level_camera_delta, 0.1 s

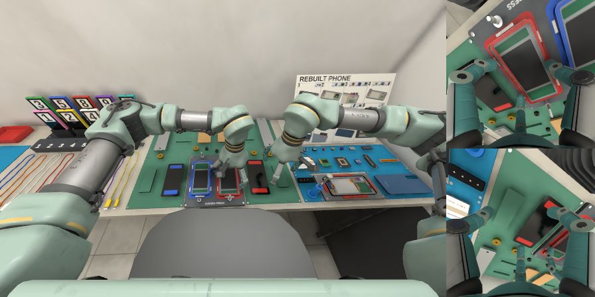R 194 448 300, 0 100 0, -100 0 -3, 99, tips 0 -58 147, 50 29 147, -50 29 147. L 35 481 299, 0 100 -4, -100 0 -3, 88, tips 0 52 147, 45 -26 147, -45 -26 147. Base. Head 0 48. Camera 517, 0 75 67, 100 0 0

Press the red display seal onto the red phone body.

R500500500500500500501t500500500i500500500m500500500 L500502500505499495501t500500500i500499500m500500500 B500500500
